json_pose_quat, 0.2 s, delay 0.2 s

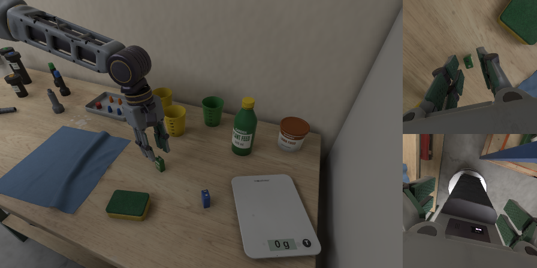R 346 68 400, 0 0 -100, 0 -100 0, 112. L 405 641 94, 16 -7 -99, -39 -92 0, 35. Camera 703 268 541, -30 70 -65, 92 38 -1
{"right": {"position": [0.346, 0.068, 0.400], "rotation": [0.001, 1.000, -0.001, -0.001], "gripper": 0.112}, "left": {"position": [0.405, 0.641, 0.094], "rotation": [0.017, 0.977, -0.197, 0.084], "gripper": 0.035}}

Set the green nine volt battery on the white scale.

{"right": {"rotation": [0.000, 1.000, -0.001, -0.001]}, "left": {"position": [0.404, 0.644, 0.074], "rotation": [0.017, 0.978, -0.188, 0.083]}}
